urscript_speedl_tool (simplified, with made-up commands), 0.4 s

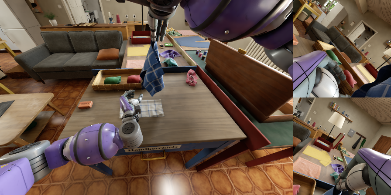R 27 97 402, -2 90 43, 16 -42 89, 0, tips 15 45 125, 21 53 126, 4 48 125, -13 47 121. L -51 336 360, 46 20 86, 88 0 -47, 33, tips 15 -23 124, 21 -71 125, 4 -71 125, -13 -71 122. Base. Head -5 45. Camera 1264, 0 71 71, 100 0 0

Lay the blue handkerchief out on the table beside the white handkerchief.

right: speedl(in_tool([0.000, 0.000, 0.000, 0.00, 0.00, 0.00]), a=5)
right: rq_move(255)
right: set_thumb([0.000, 0.000, 0.000])
right: set_index([0.000, 0.000, 0.000])
right: set_middle([0.000, 0.000, 0.000])
right: set_ring([0.000, 0.000, 0.000])
left: speedl(in_tool([-0.001, -0.008, 0.056, -0.06, 0.00, 0.01]), a=5)
left: rq_move(168)
left: set_thumb([0.000, 0.000, 0.000])
left: set_index([0.000, 0.000, 0.000])
left: set_middle([0.000, 0.000, 0.000])
left: set_ring([0.000, 0.000, 0.000])
set_base([0.000, 0.000, 0.000])
set_head([0.00, 0.00])
